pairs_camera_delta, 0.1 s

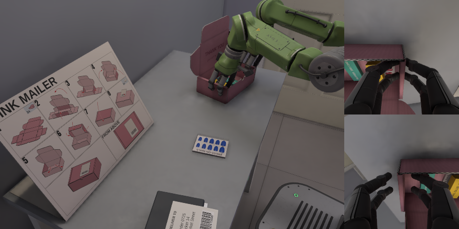R 308 -193 1185, -12 66 74, -66 50 -56, 41, tips 18 -28 147, 18 29 147, -18 29 147, -18 -29 147. L 171 -93 1063, -21 72 66, -64 41 -65, 3, tips 19 9 146, 18 -10 146, -18 -10 146, -18 9 145. Base. Camera 612, 0 -80 -60

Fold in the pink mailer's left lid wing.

R: position x=+0 y=+0 z=+0 grip=-10 thumb thumb_x=+0 thumb_y=+5 thumb_z=+0 index index_x=+0 index_y=-5 index_z=+0 middle middle_x=+0 middle_y=-5 middle_z=+0 ring ring_x=+0 ring_y=+5 ring_z=+0 | L: position x=+1 y=+2 z=+1 rotation rx=-0.2 ry=+0.1 rz=+0.0 grip=-3 thumb thumb_x=+0 thumb_y=+1 thumb_z=+0 index index_x=+0 index_y=+0 index_z=+1 middle middle_x=+0 middle_y=+0 middle_z=+1 ring ring_x=+0 ring_y=+0 ring_z=+1
